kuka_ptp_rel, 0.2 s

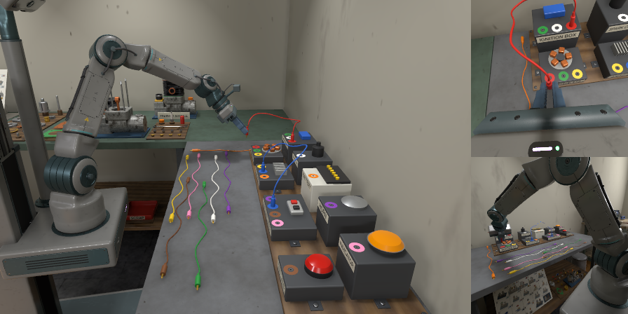R joints -62 29 -39 96 -18 32 57, 629 252 118, 64 -14 -75, -22 -98 0, 10. Torso joints 345. Camera 366 -942 495, 17 91 -37, 98 -19 0

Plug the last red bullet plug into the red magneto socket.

PTP_REL {A1 2.21, A2 2.32, A3 0.39, A4 0.12, A5 -0.71, A6 -5.80, A7 -1.18}
GRIP(0.0)
